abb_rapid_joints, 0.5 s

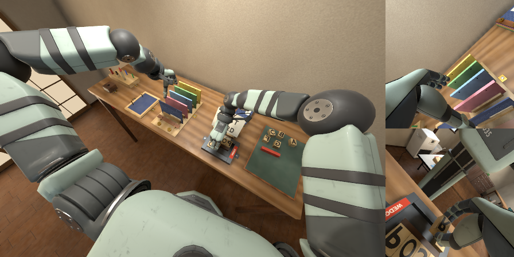R joints 117 -10 31 77 -5 -76 -135, 398 21 65, -8 -1 -100, -98 17 7, 30, tips 13 18 104, 20 61 105, 5 61 105, -8 36 47. L joints 152 51 37 114 54 -1 -34, 508 291 205, 0 0 -100, -100 0 0, 81, tips 13 10 103, 18 -89 104, 3 -89 105, -11 -90 102. Torso joints 672. Base. Camera 119 28 591, 50 20 -84, 37 -93 0
T_ROB_R: MoveAbsJ [117.0,-9.7,31.4,76.8,-5.0,-76.2,-134.5], vmax, fine, tool0;
T_ROB_R: g_MoveTo 29.7;
T_ROB_R: Set_thumb [13.1,18.3,104.5];
T_ROB_R: Set_index [20.1,60.7,105.2];
T_ROB_R: Set_middle [5.5,60.6,105.0];
T_ROB_R: Set_ring [-8.4,36.5,46.9];
T_ROB_L: MoveAbsJ [151.9,51.1,36.8,114.3,53.7,-1.3,-33.7], vmax, fine, tool0;
T_ROB_L: g_MoveTo 80.6;
T_ROB_L: Set_thumb [12.6,10.3,103.3];
T_ROB_L: Set_index [17.7,-89.0,104.3];
T_ROB_L: Set_middle [3.4,-89.5,105.3];
T_ROB_L: Set_ring [-10.6,-90.1,102.1];
Set_torso [671.6];
Set_base [0.0,0.0,0.0];

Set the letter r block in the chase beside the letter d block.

T_ROB_R: MoveAbsJ [113.8,-10.5,30.3,74.0,-5.7,-76.5,-135.4], vmax, fine, tool0;
T_ROB_R: g_MoveTo 14.7;
T_ROB_R: Set_thumb [14.2,29.4,102.4];
T_ROB_R: Set_index [18.9,54.6,104.1];
T_ROB_R: Set_middle [5.3,55.4,103.7];
T_ROB_R: Set_ring [-8.4,36.6,46.9];
Set_base [0.1,0.2,0.0];
